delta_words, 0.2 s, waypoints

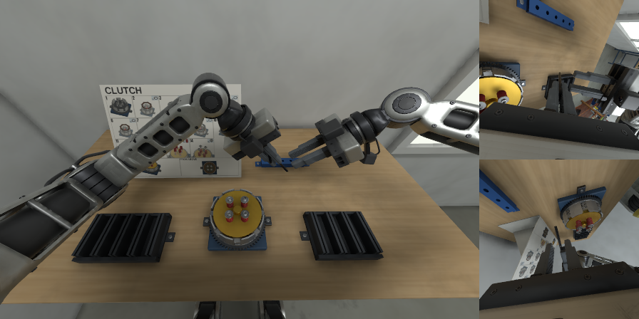R 139 287 270, -77 64 0, 0 0 -100, 22. L 84 284 264, 64 77 0, 77 -64 0, 4. Base. Head 0 47. Camera 1310, 0 73 68, 100 0 0

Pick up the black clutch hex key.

R right 38 up 16 away 1 L left 2 up 2 near 3 tipnear 2 ccw 1 tipleft 2 close 4 B500500500
